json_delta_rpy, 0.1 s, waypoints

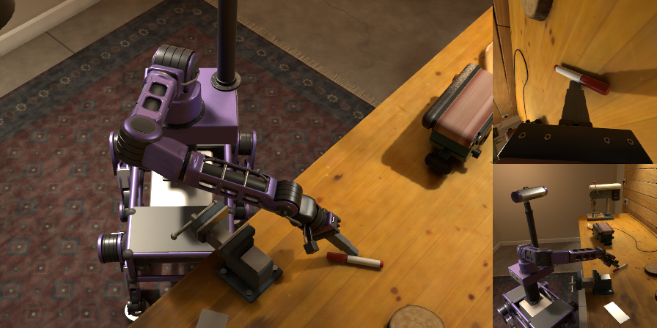R 508 429 17, 15 70 -70, -14 -68 -72, 0. Camera 1358 86 1404, -63 6 -78, 4 100 4

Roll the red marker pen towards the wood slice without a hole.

{"arm": {"position": {"x": 16.5, "y": -4.0, "z": -0.1}, "rotation": {"roll": -0.5, "pitch": 0.1, "yaw": 0.0}}}
